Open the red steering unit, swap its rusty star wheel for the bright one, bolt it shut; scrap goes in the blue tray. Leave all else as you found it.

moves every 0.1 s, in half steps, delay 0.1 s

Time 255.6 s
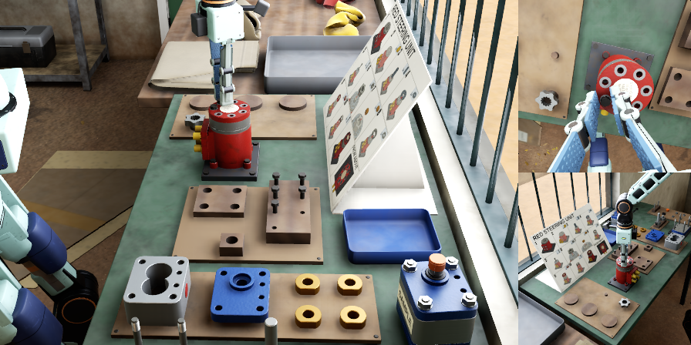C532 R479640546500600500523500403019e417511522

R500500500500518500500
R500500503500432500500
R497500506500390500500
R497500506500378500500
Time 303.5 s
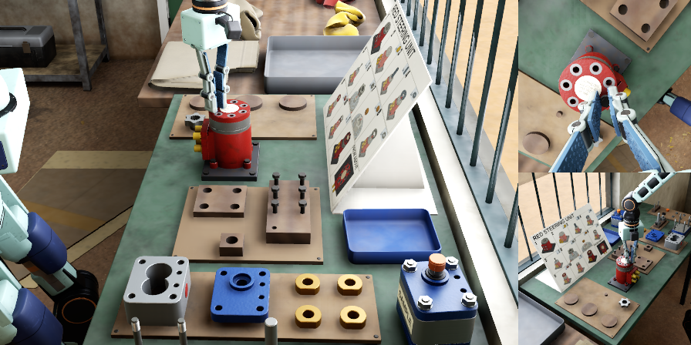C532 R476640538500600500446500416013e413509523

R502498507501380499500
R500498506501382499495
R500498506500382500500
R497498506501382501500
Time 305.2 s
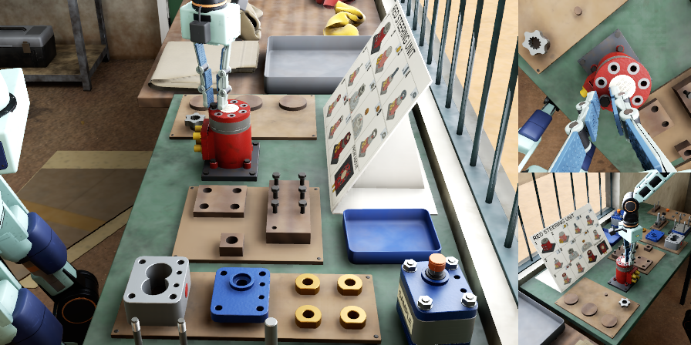C532 R476640540500600500574500433019e416509516

R503500497500622500500
R501500493500620500500
R500500494500616500500
R498500493499618501500
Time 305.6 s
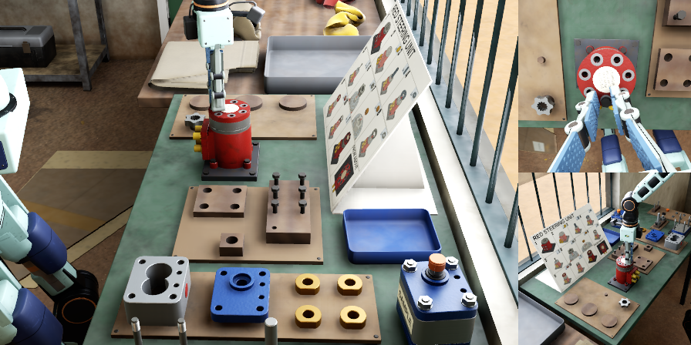C532 R476640539500600500504500400019e414509521

R497500494499618501500
R498502496500600500489
R499500499500520500500
R503500503500432500500
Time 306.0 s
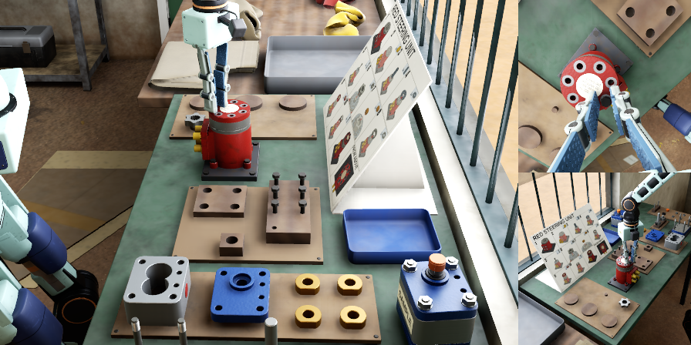C532 R476640538500600500434500425016e413509525

R504498504501388499500
R503498506501380499500
R502498507501378499495
R500498506500384500500
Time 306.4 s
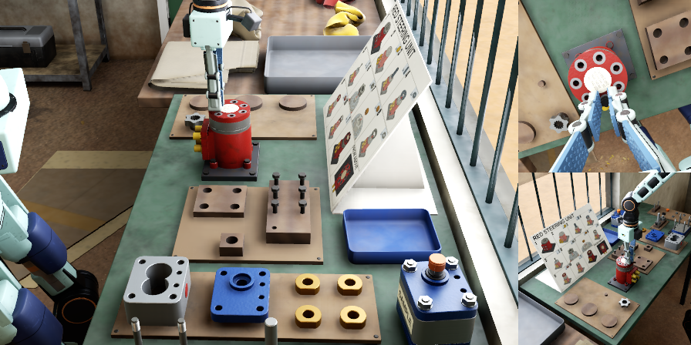C532 R476640540500600500521500402012e415509520

R500498506500382500500
R497498506501380499500
R496498504501382499500
R497498503500390500500
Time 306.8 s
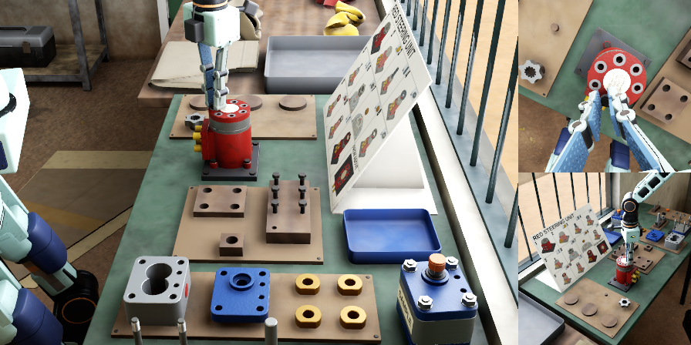C532 R475640541500600500589500454012e416509515

R499498501501430501500
R500498500501484501510
R503500500500546500507
R504500498500596500500
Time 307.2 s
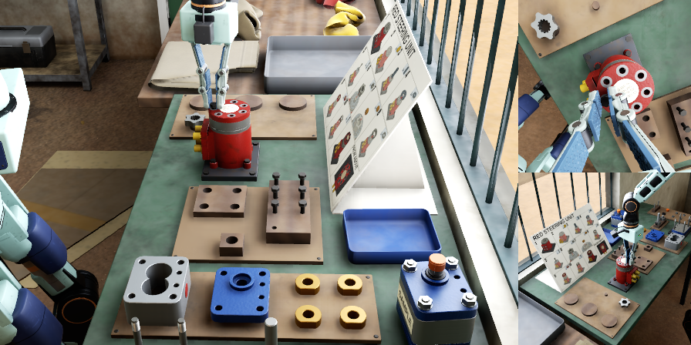C532 R475639541500600500597500477019e417509513

R504500498500614500500
R504500496500618500500
R503502494500620500500
R501502493500620500500
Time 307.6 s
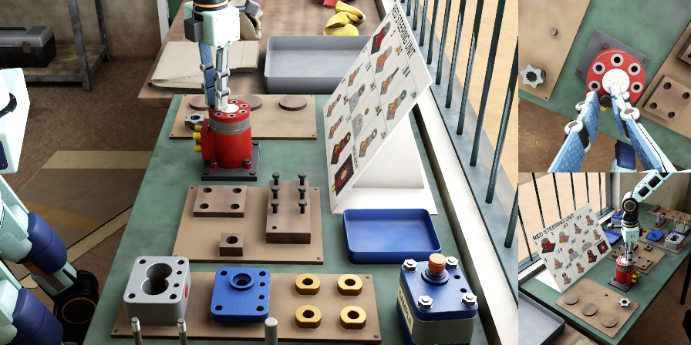C532 R476639540500600500546500411019e415509518

R500500494499618501500
R498500493500620503500
R497500494500616500500e487502529
R497500494500602500489
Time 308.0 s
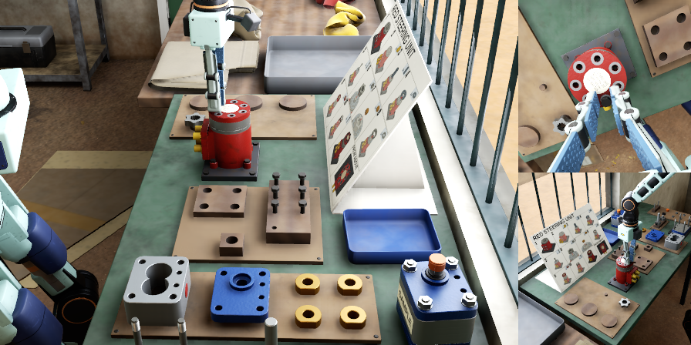C532 R476640539499600500460500408019e413509524

R499500501500518500500
R503500503500430500500
R504500504500388500500
R503500506501382499500
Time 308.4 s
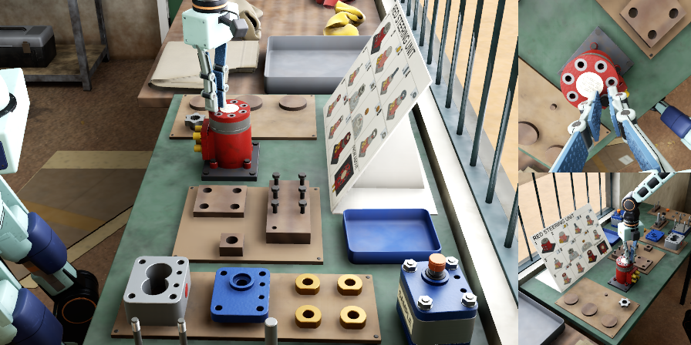C532 R476640539499600500475500403012e414509523

R503498506501378499495
R502498507501382499500
R500498506501380499500
R497498506501380499500
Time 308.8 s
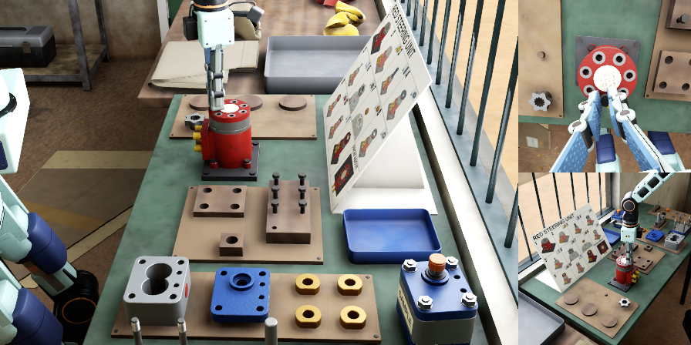C532 R476640540499600500560500420012e416509517

R496500504501380499500
R497500503500390500500
R497500503500430500500
R501500501500486500510
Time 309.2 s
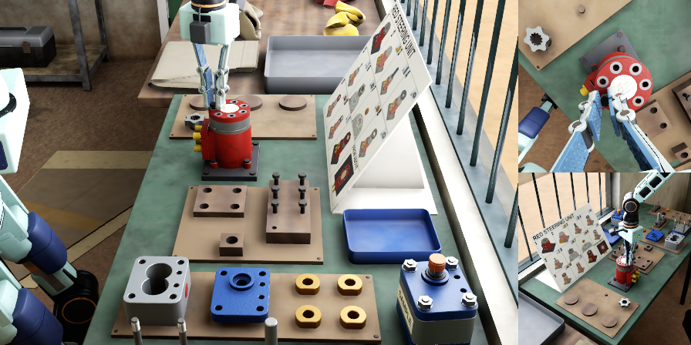C532 R475640541500600499598500480012e417509513

R503500500500546500507
R504500498500594500500
R504500498500614500500
R506500497500620500500
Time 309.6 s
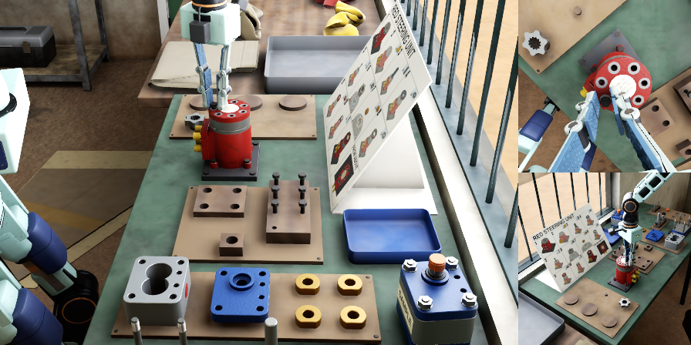C532 R476640541500600500573500432019e416509516

R503500494500618500500
R501500493500620500500
R500500494500618500500
R498502493500620500500
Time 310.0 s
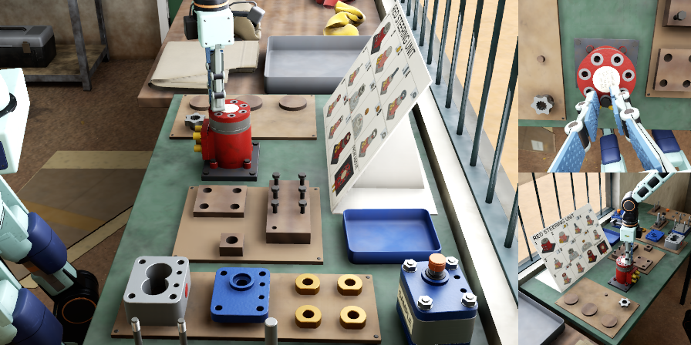C532 R476639539500600500504500400019e414509521

R497502494500618500500
R497500494500604500489
R500498500500518500500
R503500503500430500500
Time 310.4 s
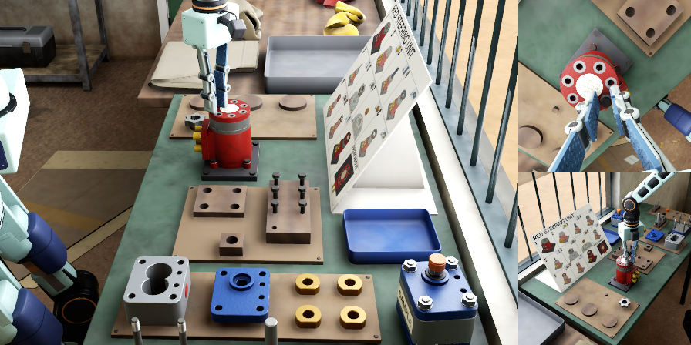C532 R476640538500600500439500421013e413509524

R503500506500390500500
R503500506500382500500
R502500507501380499495
R500500506501380499500
